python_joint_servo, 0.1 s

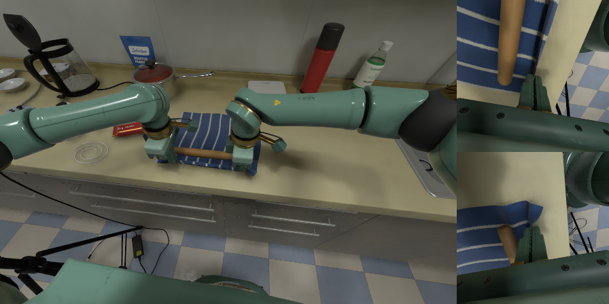R joints 95 8 -102 91 -120 92 -36, 438 19 31, -1 0 -100, -100 -3 1, 2. L joints 72 52 -75 114 110 -111 7, 434 232 31, 1 -1 -100, -100 -2 -1, 2. Torso joints 330. Camera 144 12 474, 61 10 -79, 16 -99 0
right.servo_j([1.653, 0.141, -1.787, 1.584, -2.091, 1.609, -0.625])
right.gripper.move(0.002)
left.servo_j([1.262, 0.904, -1.312, 1.989, 1.918, -1.932, 0.122])
left.gripper.move(0.002)
torso.move(0.330)

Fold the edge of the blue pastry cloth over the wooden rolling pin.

right.servo_j([1.681, 0.122, -1.778, 1.486, -2.048, 1.625, -0.719])
left.servo_j([1.310, 0.861, -1.302, 1.890, 1.967, -1.966, 0.082])
left.gripper.move(0.001)
